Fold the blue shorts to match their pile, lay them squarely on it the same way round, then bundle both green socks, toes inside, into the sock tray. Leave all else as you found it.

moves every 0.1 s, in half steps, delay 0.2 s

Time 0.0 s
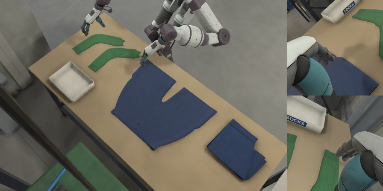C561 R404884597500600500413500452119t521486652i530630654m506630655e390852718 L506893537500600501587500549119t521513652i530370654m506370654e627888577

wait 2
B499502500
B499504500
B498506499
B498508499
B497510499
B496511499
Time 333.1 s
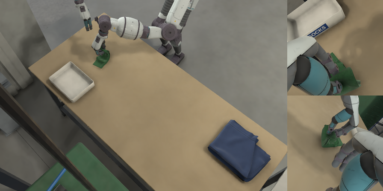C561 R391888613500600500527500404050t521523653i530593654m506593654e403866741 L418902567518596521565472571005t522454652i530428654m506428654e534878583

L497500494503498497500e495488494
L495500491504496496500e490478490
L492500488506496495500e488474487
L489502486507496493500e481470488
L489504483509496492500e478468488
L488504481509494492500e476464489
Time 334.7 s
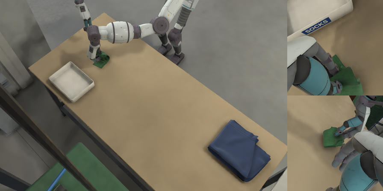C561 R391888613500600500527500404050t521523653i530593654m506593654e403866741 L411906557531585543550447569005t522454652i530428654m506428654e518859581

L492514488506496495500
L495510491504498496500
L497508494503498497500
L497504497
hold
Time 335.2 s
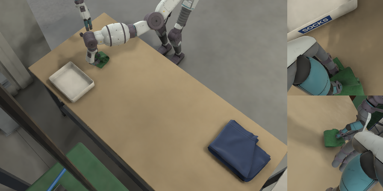C561 R390888613500600500527500404050t521523653i530593654m506593654e403866741 L409909554534579550544439566005t522454652i530428654m506428654e510852585

L501502499500500500500
hold
hold
hold
hold
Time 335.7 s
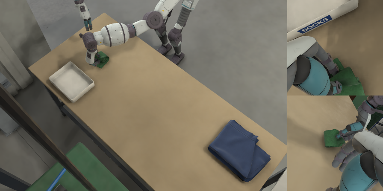C561 R391888613500600500527500404050t521523653i530593654m506593654e403866741 L409910553535579551544439566005t522454652i530428654m506428654e509851585

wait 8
L499504499
L497506497
L497506494t501482494
L497504494501500501500t501488496i499508497m500503498
L497504494t500498499i500502499m500500499
L496504496t499508500i500494500m499494500
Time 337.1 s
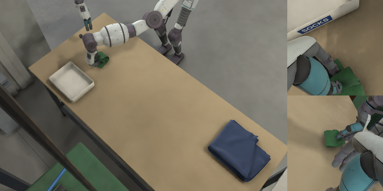C561 R391888613500600500527500404050t521523653i530593654m506593654e403866741 L408910553535579551544439566005t522454652i530428654m506428654e508851586

L496500496t499505501i500497500m499497501
L496500496t499507501i500494501m500495501
L496498496t500505501i500497500
L497496494t500508500i500495500m500495500
L497496494t500501500i500499500m500499500
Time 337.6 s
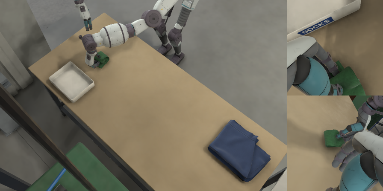C561 R391888613500600500527500404050t521523653i530593654m506593654e403866741 L408911551534579551544438565018t521461653i530423655m506423655e506849586

L497496494t500502500i500497500m500497500
Lt500504500i500495500m500495500
L499498499i500494500m500494500
L500500500i500496500
hold
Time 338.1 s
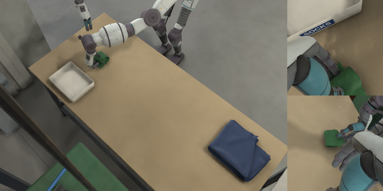C561 R391888613500600500527500404050t521523653i530593654m506593654e403866741 L407910550534579551544438565030t521468653i530417654m506417655e505847587

hold
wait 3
L496492493497502503500t501501500i500499500m500499500
L492482483493504504500
L489472477487506507500t500504500i500496500m500496500
L492468477484508509500t500501500i500499500m500499500
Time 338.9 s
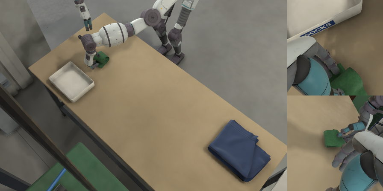C561 R391888613500600500527500404050t521523653i530593654m506593654e403866741 L406909549534580550546440566036t521470653i530414655m506414655e505847587

L502464482484514512500t500504500i500496500m500497500
L512462489485520514500t500501500i500499500m500499500
L520464495485524517500t500505500i500496500m500496500
L521466496485524517500t500501500i500499500m500499500
L523474498487524515500t500504500i500496500m500496500
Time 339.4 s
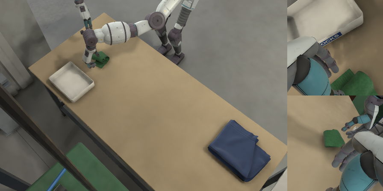C561 R390888613500600500527500404050t521523653i530593654m506593654e403866741 L406902544531588537557452567043t521473653i530410655m506410655e512849581

L523478498487526515500t500501500i500499500m500499500e560522468
L527488497491526514500t500504500i500496500m500496500
L530490494495526515500t500501500i500499500m500499500
L533496494500526517500t500504500i500496500m500496500
L531494492501528518500t500501500i500499500m500499500
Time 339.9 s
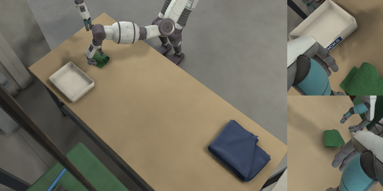C561 R390888613500600500527500404050t521523653i530593654m506593654e403866741 L412895543523596517578471555051t521477653i530406655m506406655e529857573

L534494493502528517500t500505500i500497500m500496500
L534494493501528516500t500501500i500499500m500500499
L537498493501528516500t500504500i500496500m500497500
L538496491502528517500t501501500i500499500m500499500
L543498493502528517500t501504500i500496500m500496500
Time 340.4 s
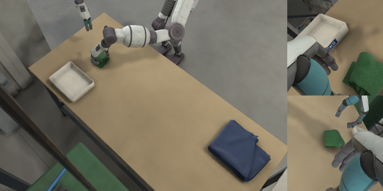C561 R391888613500600500527500404050t521523653i530593654m506593654e403866741 L420894541512599512593484534058t521481653i530403655m506403654e544864568

L544498491501528516500t500501500i500499500m500499500
L545500493501528516500t500504500i500496500m500496500
L544498491500528517500t500501500i500499500m500499500
L547498491501528518500t500505500i500496500m500496500
L548500493501526516500t500501500i500499500m500499500
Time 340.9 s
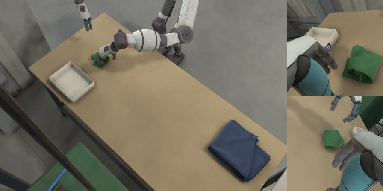C561 R391888613500600500527500404050t521523653i530593654m506593654e403866741 L431893539500599511600499509066t521485653i530399655m506399655e559869566

L545500493501524513500t500504500i500496500m500496500
L537502493502520511500t500501500i500499500m500499500
L527500494503516509500t500505500i500496500m500496500
L521502496500510506500m500496500
L510500499500506503500
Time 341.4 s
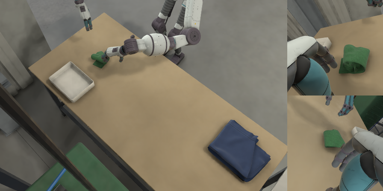C561 R391888613500600500527500404050t521523653i530593654m506593654e403866741 L441893537489599512599512488073t521488653i530395655m506395655e572872566

hold
L500500500
hold
L500500500t500502500i500498500m500499500
L496500501500496500500t500505500i500495500m500495500
L494500503499492499500t500508500i500492500m500492500
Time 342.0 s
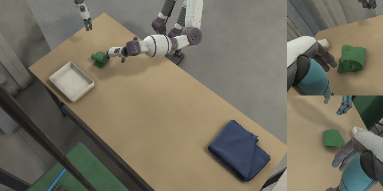C561 R390888613500600500527500404050t521523653i530593654m506593654e403866741 L443893537488599512598514485079t521492653i530393655m505392655e574873566

L490500504499488499500t500510500i500490500m500490500
L487500507499484499500t500511500i500489500m500490500
L481500509499480496500t500511500m500489500
L478502512499476496500t500510499i499493500m500489500
L476500512497474497500i500494499e496500501
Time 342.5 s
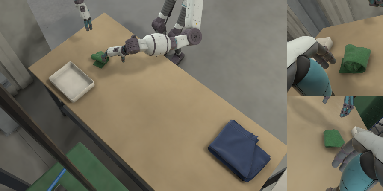C561 R391888613500600500527500404050t521523653i530593654m506593654e403866741 L441893538488599510599513494107t521505653i530378655m505379655e574874567

L476502512497474497500i500495499
L476500512496474496500
L476502515497474497500
L473502515497474497500
L471502516497474497500
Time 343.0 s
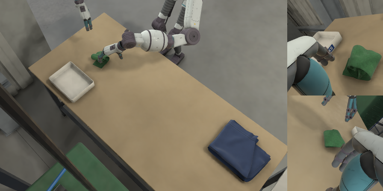C561 R391888613500600500527500404050t521523653i530593654m506593654e403866741 L435893541490599506598509517119t521513652i530370654m505370655e571874567

L471502516496474496500
L474504516496474496500
L471504519497474494500
L470504518497474494500
L468504519497474497500
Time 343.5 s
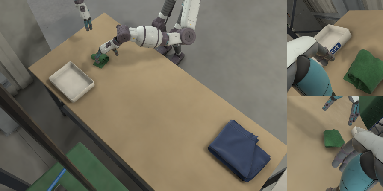C561 R391888613500600500527500404050t521523653i530593654m506593654e403866741 L428894545493600502592506539119t521513652i530370654m505370655e565876570

L470506518497474497500
L470508520496474496500
L468508519496474496500
L465518522497474497500
L463528524499474499500
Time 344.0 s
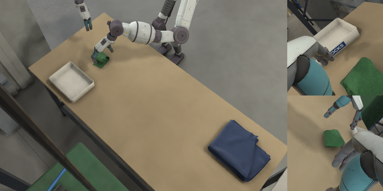C561 R391888613500600500527500404050t521523653i530593654m506593654e403866741 L420896549496600499580504559119t521513652i530370654m505370655e554878574

L465544524499474499500
L471556519499476499500e468518530
L484560512497484500500e487518521
L494552505
L501540499
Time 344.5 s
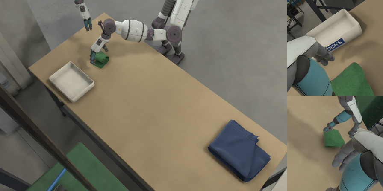C561 R390888613500600500527500404050t521523653i530593654m506593654e403866741 L412906554498600498565503576119t521513652i530370654m505370655e543882582

L501530499
L500518500
hold
L500500500
hold
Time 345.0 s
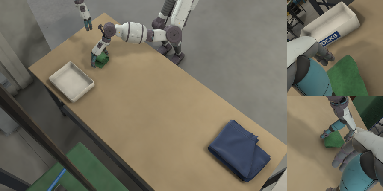C561 R391888613500600500527500404050t521523653i530593654m506593654e403866741 L412914555498600497564504577119t521513652i530370654m505370655e543885584

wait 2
L500502500
L500504500
L500506500
L500508500
L500510500
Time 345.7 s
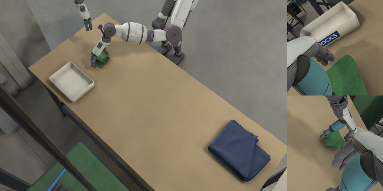C561 R391888613500600500527500404050t521523653i530593654m506593654e403866741 L412914555498600497564504577119t521513652i530370654m505370655e544885584

L500510500
L500510500
L500510500
L500508500
L500506500
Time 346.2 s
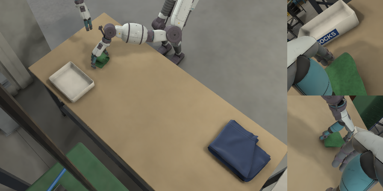C561 R391888613500600500527500404050t521523653i530593654m506593654e403866741 L412917555498600497564504577119t521513652i530370654m505370655e544886585

L500506500
L500500500t501501500
hold
hold
Lt501500500
hold
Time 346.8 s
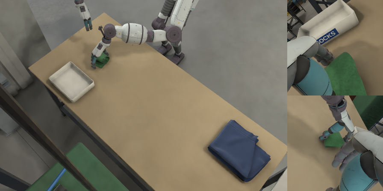C561 R391888613500600500527500404050t521523653i530593654m506593654e403866741 L412917554498600497564503577119t521514652i530370654m505370655e544886585

hold
L500502500500500500500
L500502500503500500500
L500502500504500499500
L499502499503500497500
L499502499503500497500t501500499
L499504499504500496500t499500500m501500500
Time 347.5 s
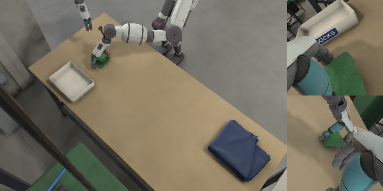C561 R391888613500600500527500404050t521523653i530593654m506593654e403866741 L412917555498600499564502576119t522514652i530370654m505369655e544886585

L499504499504500496500t499500500
hold
L499504501t500495502i500502501m500502500
Li500505501m500505500
L500504503
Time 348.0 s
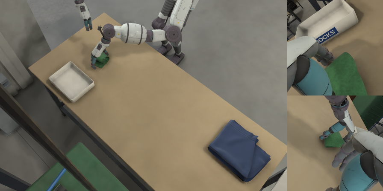C561 R391888613500600500527500404050t521523653i530593654m506593654e403866741 L412917554500600500564499577119t521514652i530370654m506370654e542885585

Lt500495501i500501500m500502500
L501502501t500491502i500502501m500502501
Lt500489502i500505502m500504501
L501502501t500491501
hold
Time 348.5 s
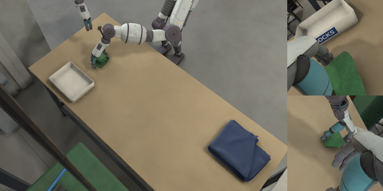C561 R391888613500600500527500404050t521523653i530593654m506593654e403866741 L412917555501600501564499577110t521504654i530375655m506371654e542885585

L501504501
Lt500499500i500502500
L501504501t500499500m500503501
hold
L503504503t500498500i500501500m500504501
Lm500504500
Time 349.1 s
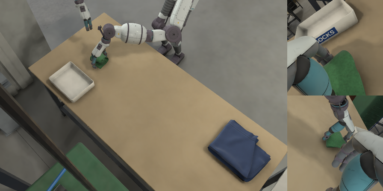C561 R391888613500600500527500404050t521523653i530593654m506593654e403866741 L412916555500600501564499576099t522497655i530381656m506373654e542885585

L503502503
Lt500499500i500501500m500504500
L501504501t500499500i500502500
L501504501
Lt500499500m500503501
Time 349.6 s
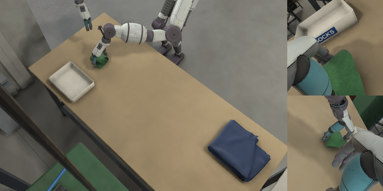C561 R391888613500600500527500404050t521523653i530593654m506593654e403866741 L413916555501600501564499576095t522495655i530382656m506376654e543885585

L501502501t500499500
L501502501
L503504503m500503500
hold
L501502501i500501500
L501502501t500499499
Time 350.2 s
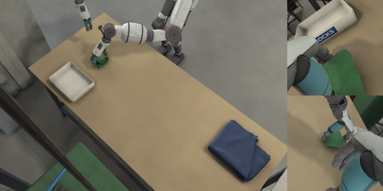C561 R391888613500600500527500404050t521523653i530593654m506593654e403866741 L413916556500600501564499576093t522493655i530384656m506377655e543886585

L501502501
L501502501t500499499i500502499m500503500
L501502501t500498500i500503499m500505500
L501502501t500497500i500504499m500505500
L501502501t500495500i500504500m500506500
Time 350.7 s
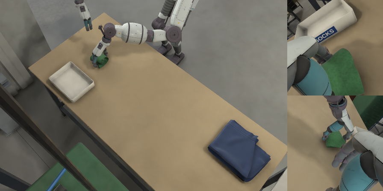C561 R391888613500600500527500404050t521523653i530593654m506593654e403866741 L413916556501600501564499577090t522492654i530385656m506379654e543886585

L501502501i500504500
L503502503t500495499i500505500m500505500
Lt500496499i500505500m500504500
Lt500495499i500506500m500505500
Lt500495500i500507500m500506500
